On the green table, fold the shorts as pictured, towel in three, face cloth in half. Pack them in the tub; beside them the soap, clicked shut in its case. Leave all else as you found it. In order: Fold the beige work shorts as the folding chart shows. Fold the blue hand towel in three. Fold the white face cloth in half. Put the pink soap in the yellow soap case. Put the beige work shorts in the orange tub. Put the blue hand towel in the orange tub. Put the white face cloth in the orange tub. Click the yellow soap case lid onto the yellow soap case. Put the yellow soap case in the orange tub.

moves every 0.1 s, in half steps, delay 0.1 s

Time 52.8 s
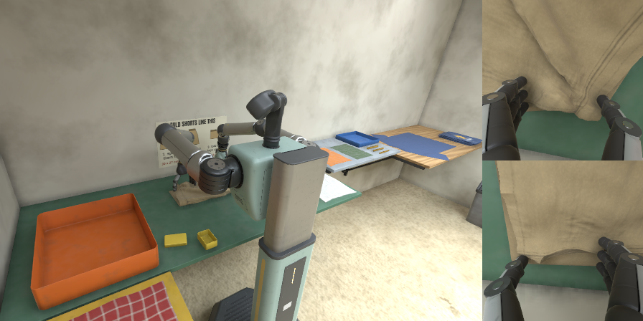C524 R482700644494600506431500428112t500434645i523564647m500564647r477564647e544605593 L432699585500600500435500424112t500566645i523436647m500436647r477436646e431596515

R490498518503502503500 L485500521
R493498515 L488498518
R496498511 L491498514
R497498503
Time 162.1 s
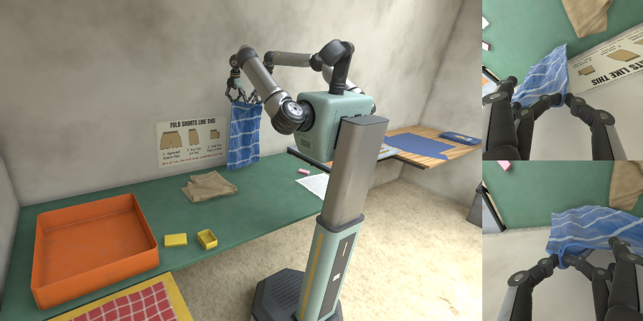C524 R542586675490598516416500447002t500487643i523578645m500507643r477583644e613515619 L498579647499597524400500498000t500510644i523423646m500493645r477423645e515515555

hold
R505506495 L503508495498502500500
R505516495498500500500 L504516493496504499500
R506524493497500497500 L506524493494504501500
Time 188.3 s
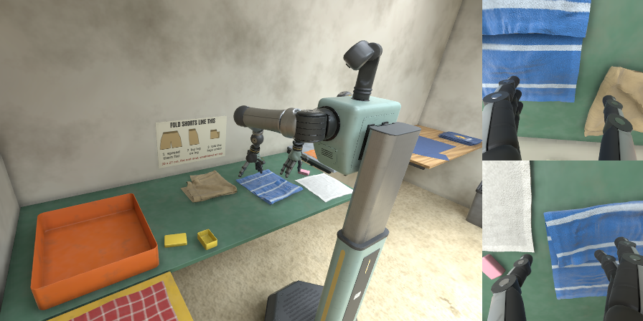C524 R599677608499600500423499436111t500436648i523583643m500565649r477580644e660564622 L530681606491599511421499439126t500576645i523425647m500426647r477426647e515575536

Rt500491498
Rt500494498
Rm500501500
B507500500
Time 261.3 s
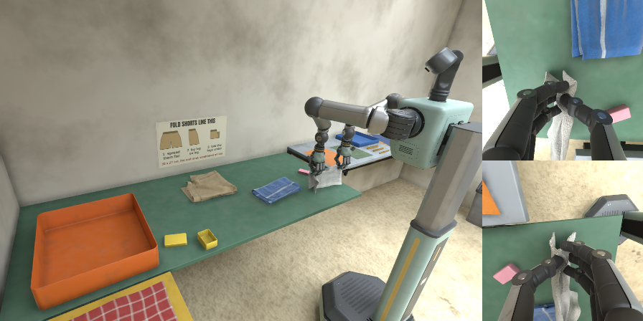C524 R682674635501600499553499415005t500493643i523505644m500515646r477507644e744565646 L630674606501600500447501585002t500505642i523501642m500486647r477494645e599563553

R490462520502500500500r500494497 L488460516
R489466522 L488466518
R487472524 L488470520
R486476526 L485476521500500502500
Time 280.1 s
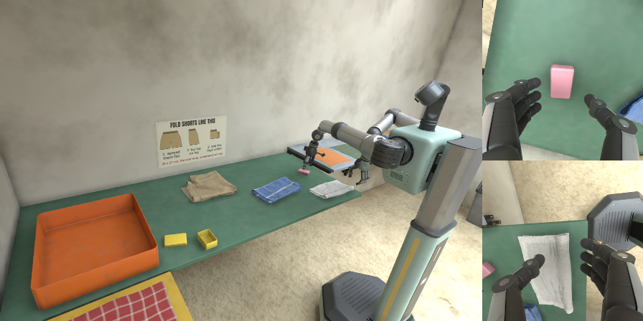C524 R699683609491599515553517417057t500462645i523537647m500537647r477536647e751588647 L631687660486599507455500411069t500544645i523458646m500458647r477458647e647599583

hold
hold
L503504497
L503510497t500499500i500501500m500501500r500501500
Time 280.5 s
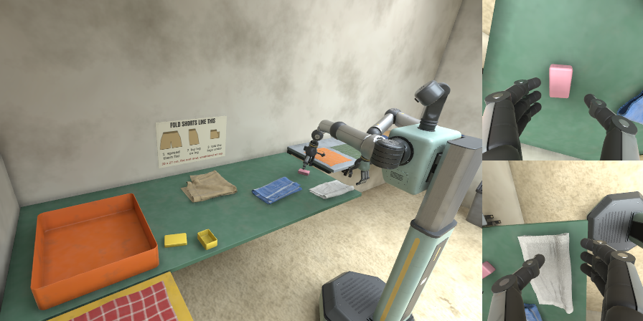C524 R699683609491599515553517417057t500462645i523537647m500537647r477536647e751588647 L631687660486599507455500411069t500544645i523458646m500458647r477458647e646598583

L501518496e522524505
L498524498500498500500e528526504
L500530498t500497500i500502500m500501500r500501500e530530504
L501530496t500493499i500504500m500504500r500504500e524530501
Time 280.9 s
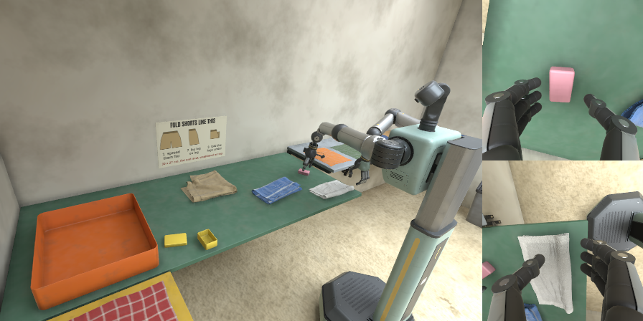C524 R699683609491599515553517417057t500462645i523537647m500537647r477536647e751588647 L631692661486599507455500411068t500544645i523458646m500458647r477458647e650602583

L501530496t500498500i500502500m500502500r500502500e518528500
L499524496t500495500i500503500m500504500r500504500e513522499
L499518494t500501500i500501500m500501500r500501500e506516499
L499512494e502510498
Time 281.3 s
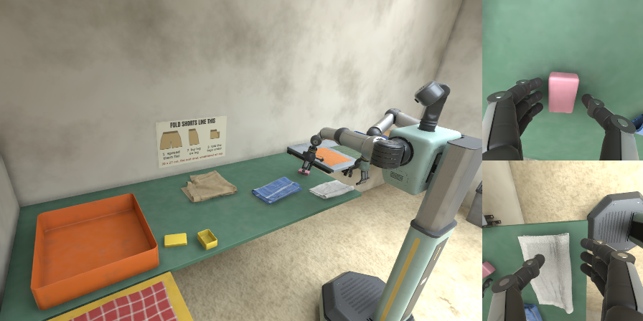C524 R699683609491599515553517417057t500462645i523537647m500537647r477536647e751588647 L631698661486599507455500410062t500540645i523461647m500461647r477461647e654607584

Le500506500
L501500494
hold
Li500499500
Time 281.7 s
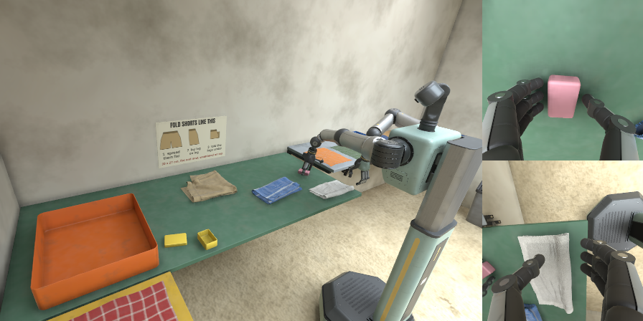C524 R699684609491599515553517417057t500462645i523537647m500537647r477536647e751588647 L631700661486599507455500411062t500541645i523461646m500461647r477461647e654608584

Lt500498500i500502500m500502500r500502500
L497500493502500498500t500495500i500505500m500505500r500505500
L497502493504500499500t500493500i500506500m500506500r500506500
L497500493t500491500i500509500m500508500r500508500
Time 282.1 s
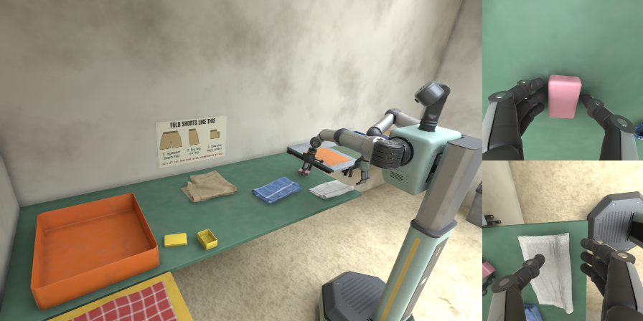C524 R699683609491599515553517417057t500462645i523537647m500537647r477536647e751588647 L631700662487599508455501410057t500539645i523463646m500464647r477464647e653608583

Lt500490500i500510500m500505500r500505500
Lt500495500i500505500m500505500r500505500
Lt500495500i500505500m500505500r500505500
Lt500499500i500501500m500501500r500501500
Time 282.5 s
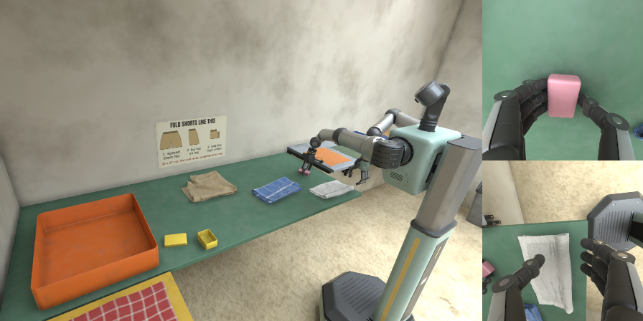C524 R699683609491599515553517417057t500462645i523537647m500537647r477536647e751588647 L631700662487599509455502410044t500531645i523469646m500470647r477470647e651607583

Lt500493498i500503499m500503499r500503499
Lt500486497i500506499m500505499r500505499
Lt500482495i500508498m500508498r500508498
Lt500484495
Lt500484495i500509498m500510498r500510498
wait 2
L500492492i500509499
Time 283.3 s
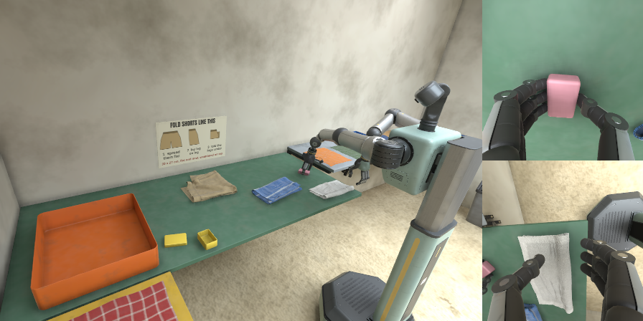C524 R699683609491599515553517417057t500462645i523537647m500537647r477536647e751588647 L631700662487599509455502410041t500529645i523470646m500470647r477471647e651607583

L500486492
L498480491
L498478489
L497476485500502500500
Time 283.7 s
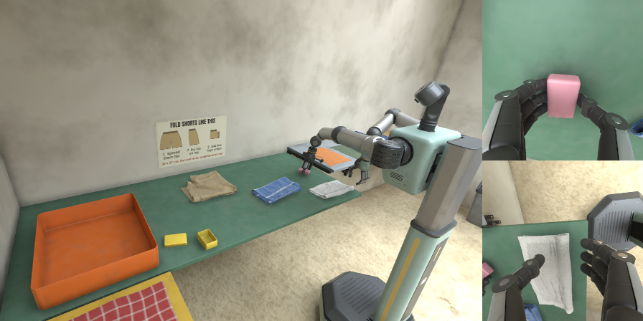C524 R699683609491599515553517417057t500462645i523537647m500537647r477536647e751588647 L631698661487599509455502411041t500529645i523470646m500470647r477471647e649605583

L497476483
L496476483500504500500
L496476481500506500500
L495476476500506498500
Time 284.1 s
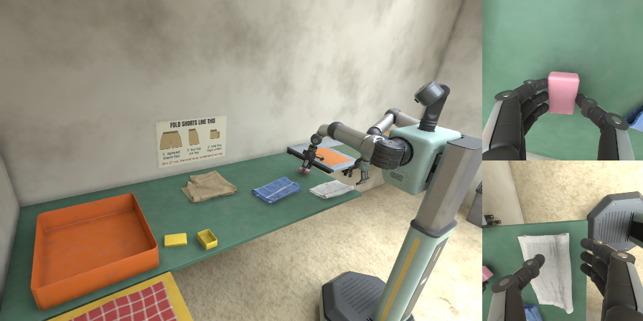C524 R699683609491599515553517417057t500462645i523537647m500537647r477536647e751588647 L630693659487599509453502412041t500529645i523470647m500470647r477471647e642599582

L494476472500506498500
L493474468500508500500
L493474464500508500500
L492474459500510500500
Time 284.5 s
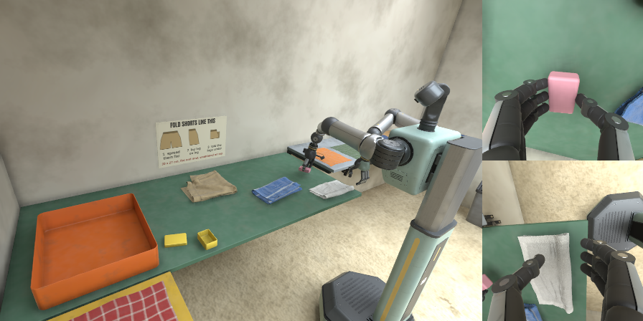C524 R699683609491599515553517417057t500462645i523537647m500537647r477536647e751588647 L629688653487599510448502414041t500529645i523470647m500470647r477471647e631592578

L491476455498512500500
L490478453498514500500
L489478448500514500500
L488478442500514498500
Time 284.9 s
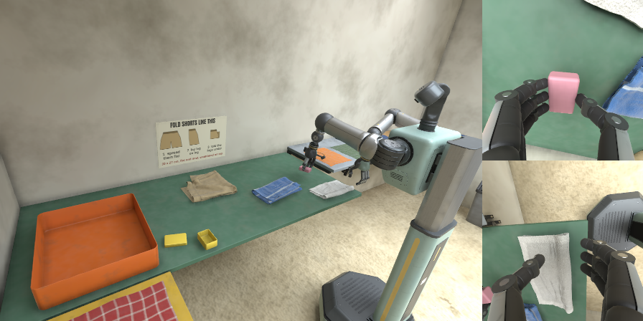C524 R699683609491599515553517417057t500462645i523537647m500537647r477536647e751588647 L627684644488599511441501420041t500529645i523470647m500470647r477471647e620585571

L487478436500516498500
L486482432500518500500
L485482429500520500500
L485484425498520500500
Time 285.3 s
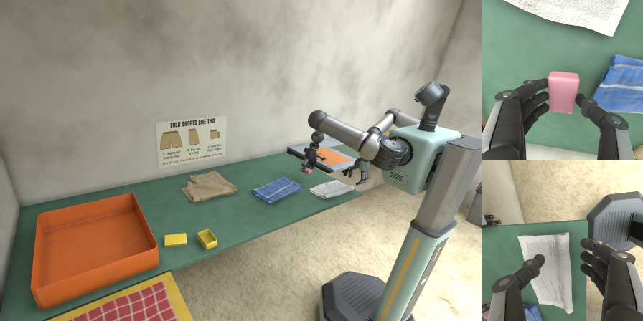C524 R699683609491599515553517417057t500462645i523537647m500537647r477536647e751588647 L624680630490599513431502428041t500529645i523470647m500470647r477471647e608580560

L485484425498520500500
L486486421498520500500e460482440
L485488419500520500500e461482434
L485490417500522500500
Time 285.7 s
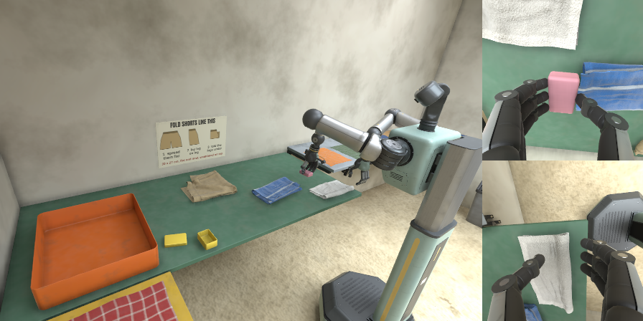C524 R699683609491599515553517417057t500462645i523537647m500537647r477536647e751588647 L621677614492599514421502439041t500529645i523470647m500470647r477471647e597576546

L485490417498522500500
L483492417498522500500
L487494419500520500500
L487496419500520500500
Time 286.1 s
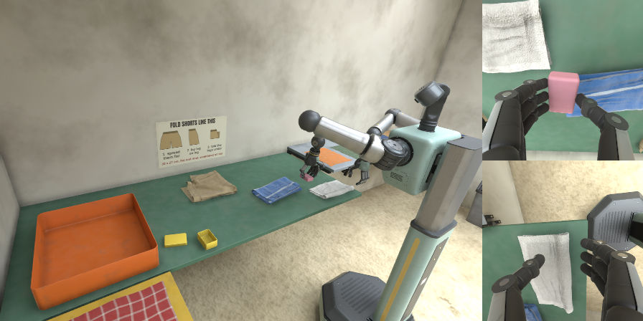C524 R699683609491599515553517417057t500462645i523537647m500537647r477536647e751588647 L617676596495599515412502453041t500529645i523470647m500470647r477471647e589574530

L487496419498520500500e479498424
L488496422498520500500
L489498426500518500500
L489500426500518502500
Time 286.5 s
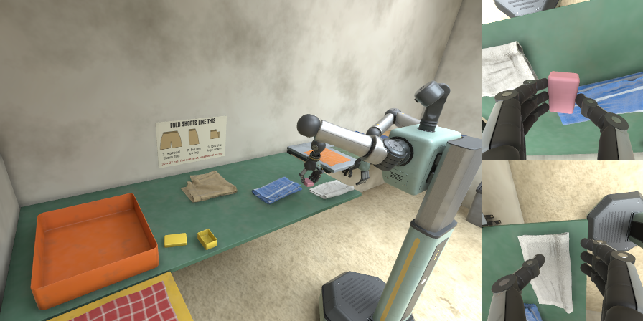C524 R699683608491599515553517417057t500462645i523537647m500537647r477536647e751588647 L614675579497599516406502467041t500529645i523470647m500470647r477471647e584574512

L493500429498518502500e489530426
L492500433498516500500e492534421
L491502437500514500500e498532422
L494500443500514500500
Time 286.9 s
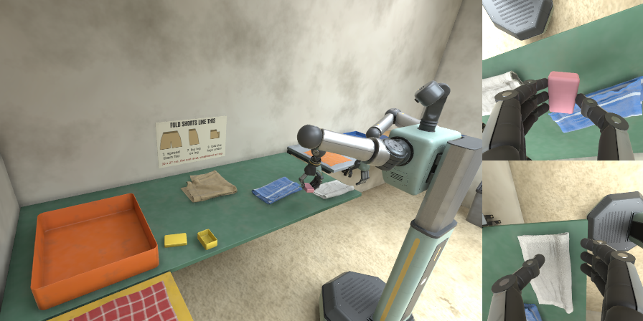C524 R699683608491599515553517417057t500462645i523537647m500537647r477536647e751588647 L612676564499599516402502480041t500529645i523470647m500470647r477471647e582580493

L495500448498512500500
L496502452498512500500
L497502456500510502500
L500500473500506502500
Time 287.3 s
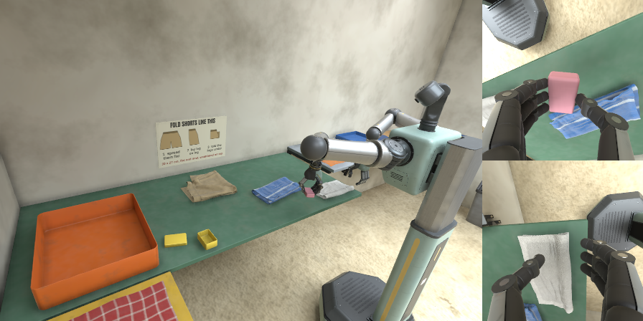C524 R699683608491599515553517417057t500462645i523537647m500537647r477536647e751588647 L610676553501599516401502489041t500529645i523470647m500470647r477471647e583586478

hold
hold
hold
hold
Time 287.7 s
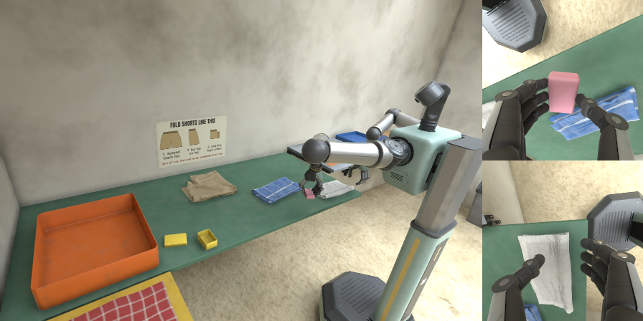C524 R699683608491599515553517417057t500462645i523537647m500537647r477536647e751588647 L610677551500599516400502491041t500529645i523470647m500470647r477471647e584588475

hold
L502498500
L503498503
hold
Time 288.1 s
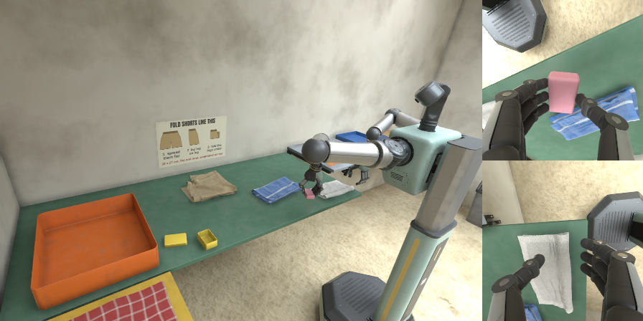C524 R699683608491599515553517417057t500462645i523537647m500537647r477536647e751588647 L610677551500599516400502491041t500529645i523470647m500470647r477471647e584588475

hold
hold
B501502500
B503509502
L502498500 B508522505
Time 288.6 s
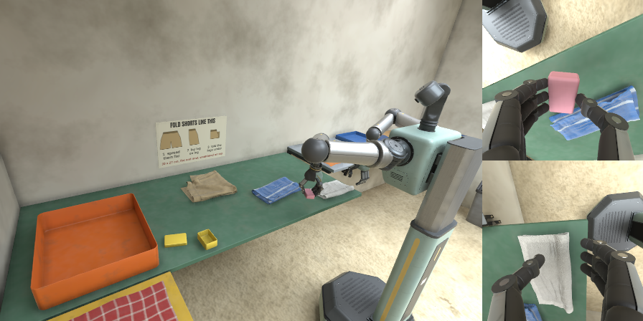C524 R699683608491599515553517417057t500462645i523537647m500537647r477536647e751588647 L610677551500599516400502491041t500529645i523470647m500470647r477471647e583587475

B513536507
B517547509
B520553511
B520554512
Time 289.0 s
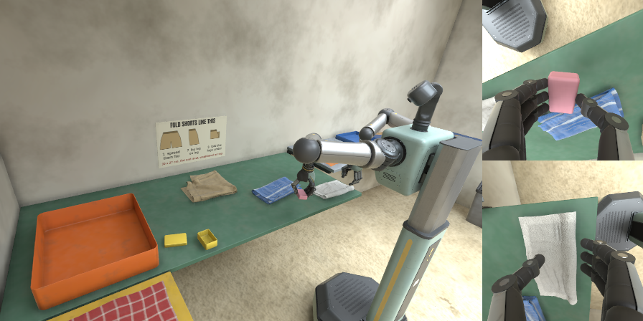C524 R683683605491599514554517418057t500462645i523537647m500537647r477536647e734588644 L596676546500599515401501489041t500529645i523470647m500470647r477471647e570587469

B518550511
B515542509
B512530506
B506516503
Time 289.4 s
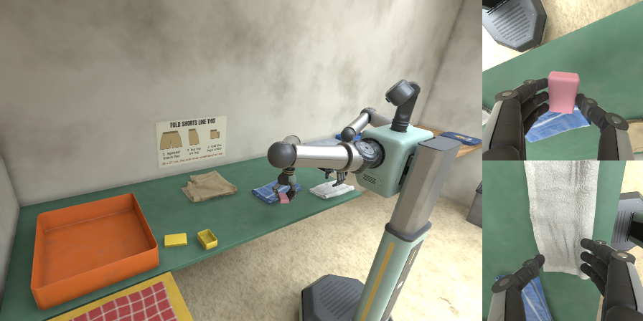C524 R656683598491599514557517420057t500462645i523537647m500537647r477536647e707588639 L571677536500599516401502485041t500529645i523470647m500470647r477471647e549587459

B503506503
B507506507
Lt500485496i500510498r500509498 B515513515
B522523523
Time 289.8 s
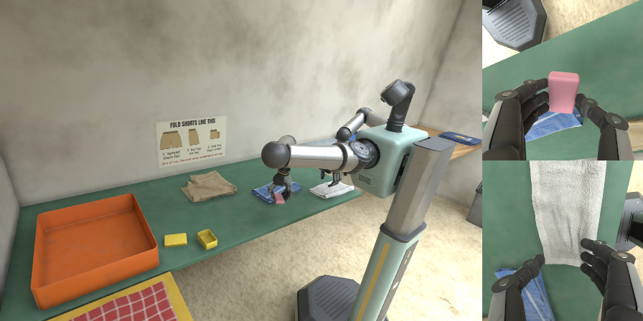C524 R651683597490598514558517420057t500462645i523537647m500537647r477536647e700588639 L567676534499599516401501484041t500529645i523470647m500470647r477471647e543587457

R486500497498500498500 B529531530
B535538535
B540543541
B543545544
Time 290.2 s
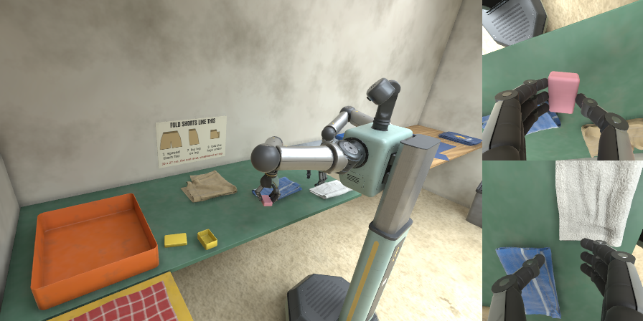C524 R625683596489599512565516425057t500462645i523537647m500537647r477536647e672588642 L546677526498599515403502476041t500529645i523471647m500471647r477471646e531587447

B544547546
B545549547
B544548546
B543546545
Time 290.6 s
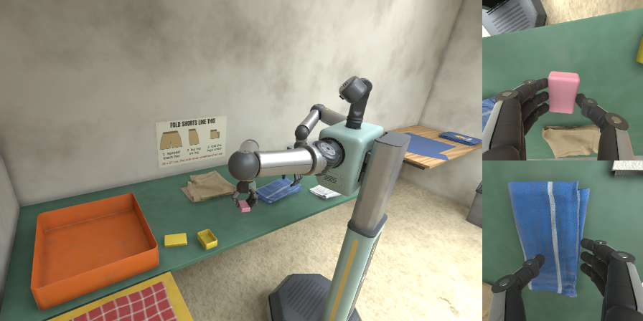C524 R586683589488599511574516435057t500462645i523537647m500537647r477536647e625588641 L517677509496599515407502463041t500529645i523471647m500471647r477471646e513587429

B540543542
B536538538
B531533533
B524525525
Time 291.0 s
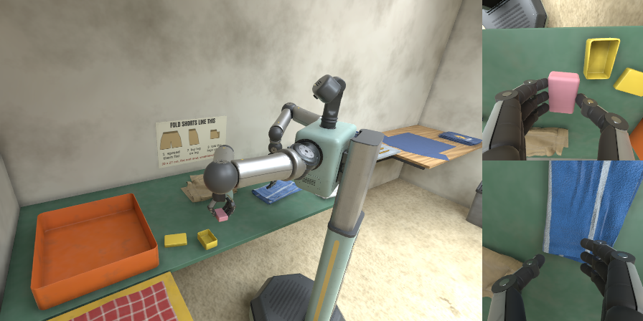C524 R549683578487599509582516445057t500462645i523537647m500537647r477536647e582588635 L492677490494599514413502451041t500529645i523471647m500471647r477471646e498587409

B518518518
B510510511
hold
hold
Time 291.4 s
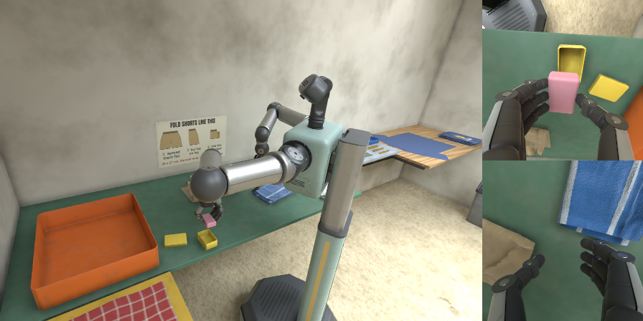C524 R534683571486599508585516450057t500462645i523537647m500537647r477536647e563588631 L481677480493599514416502446041t500529645i523471647m500471647r477471646e493587400

hold
hold
hold
hold
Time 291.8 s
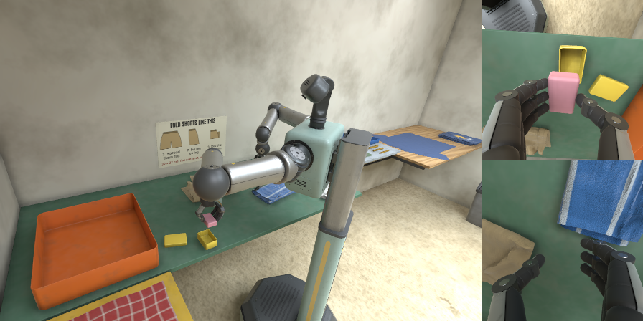C524 R535683572486599508585516450057t500462645i523537647m500537647r477536647e563588630 L482676480493599514416501446041t500529645i523471647m500471647r477471646e493587400

hold
hold
hold
hold
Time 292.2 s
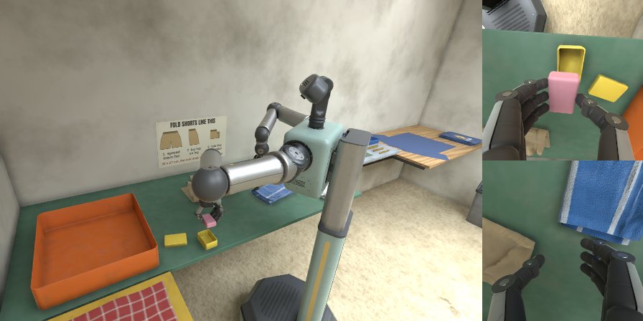C524 R534683571486599508585516450057t500462645i523537647m500537647r477536647e563588630 L482677480493599514416502446041t500529645i523471647m500471647r477471646e493587400

hold
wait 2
L503502497
L504506493
L503510488500498500500
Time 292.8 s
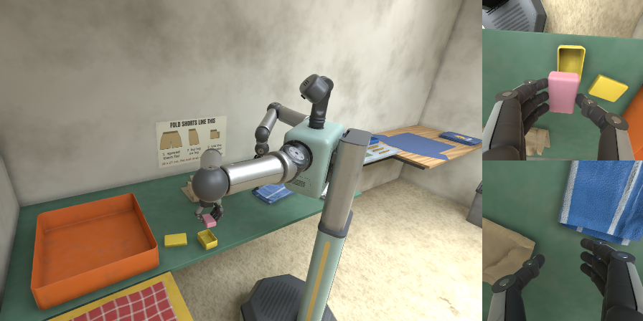C524 R534683571486599508585516450057t500462645i523537647m500537647r477536647e563588630 L482677480493599514416502446041t500529645i523471647m500471647r477471646e493588400

L503512484
L504518482
L503522484
L503524486498498500500
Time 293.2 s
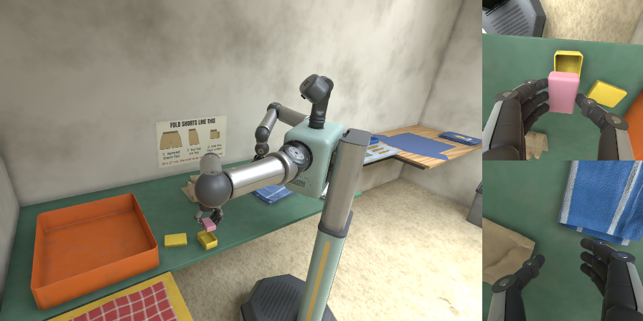C524 R534683571486599508585516450057t500462645i523537647m500537647r477536647e563588630 L482680476493599514416502445041t500529645i523471647m500471647r477471646e495590397

L502524490
L502524492
L503520495
L503516497
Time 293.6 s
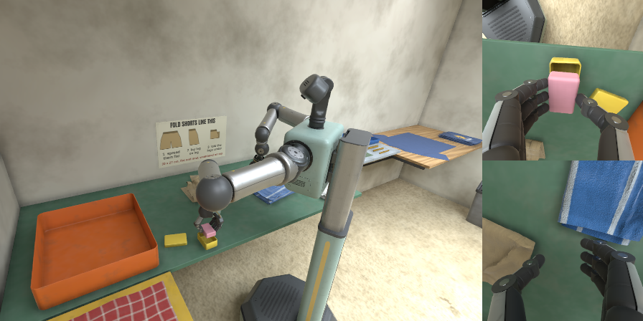C524 R534683571486599508585516450057t500462645i523537647m500537647r477536647e563588630 L482686474493599513417502444041t500529645i523471647m500471647r477471646e496592396

L502510498
L502504500
hold
hold
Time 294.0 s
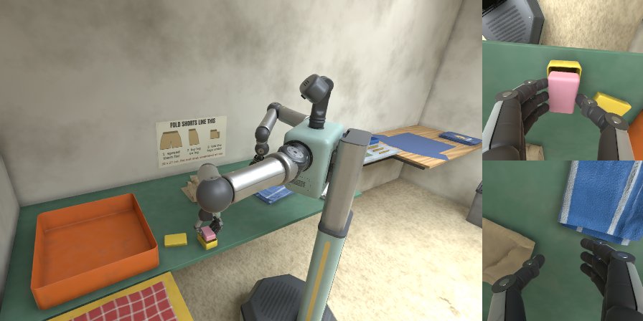C524 R534683571486599508585516450057t500462645i523537647m500537647r477536647e563588630 L482689473493599513417502444041t500529645i523471647m500471647r477471646e496593396

hold
hold
hold
L503498503
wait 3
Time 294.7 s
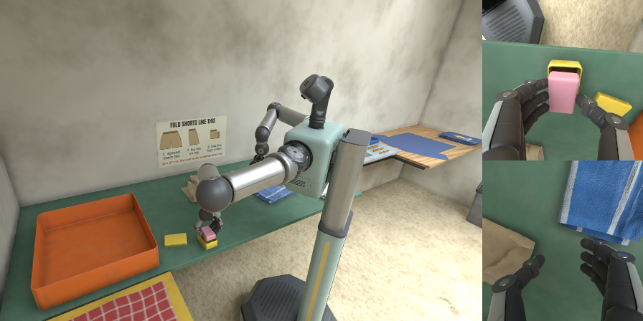C524 R534683571486599508585516450057t500462645i523537647m500537647r477536647e563588630 L482689474493599513417502444041t500529645i523471647m500471647r477471646e496593397

L502500498e498508500
L502504498e500510500
L502508498e495506503
L502508500498500500500e493504505
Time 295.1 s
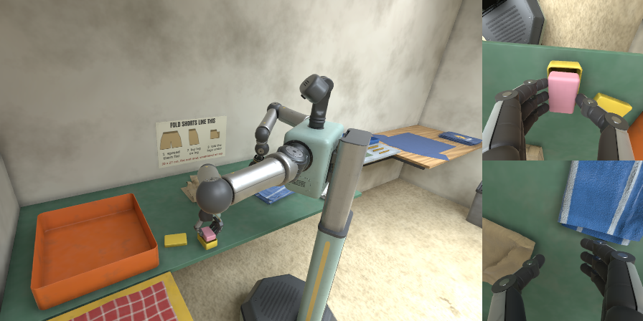C524 R534683571486599508585516450057t500462645i523537647m500537647r477536647e563588630 L482690473493599513417502444041t500529645i523471647m500471647r477471646e496594396

L504506501
L504504501498500498500
L502502500
L502500500498500500500
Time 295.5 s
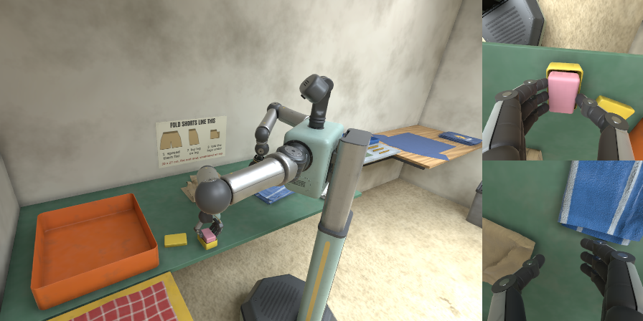C524 R534683571486599508585516450057t500462645i523537647m500537647r477536647e563588630 L482692473494599512417502444041t500529645i523471647m500471647r477471646e495595397

hold
hold
L504500501t500482495i500511497m500511497
L504502501498500500500t500485496i500509498m500509498r500508499
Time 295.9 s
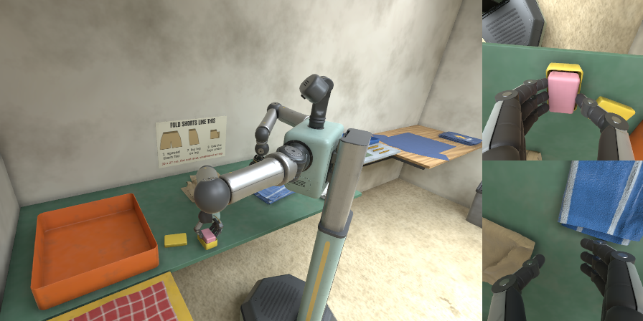C524 R534683571486599508585516450057t500462645i523537647m500537647r477536647e563588630 L482692473495599511417502444041t500529645i523471647m500471647r477471646e494595398

Lt500495499i500503499m500503499r500503499
Lt500501500i500499500m500499500r500499500
L502498500
Lt500501500i500499500m500499500r500499500
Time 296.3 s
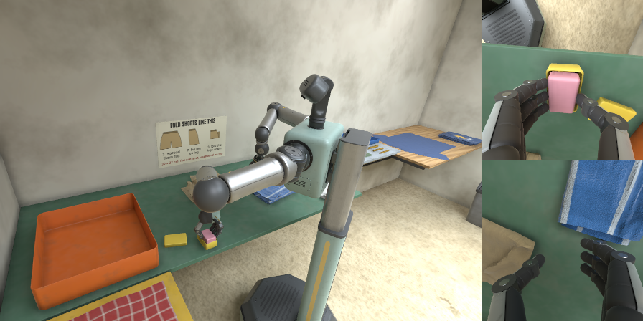C524 R534683571486599508585516450057t500462645i523537647m500537647r477536647e563588630 L482693473495599510417501444043t500530645i523470646m500470647r477471647e494595399

Li500499500m500499500r500499500
Lt500501500i500498500m500498500r500498500
Lt500504500i500497500m500497500r500497500
Li500498500m500498500
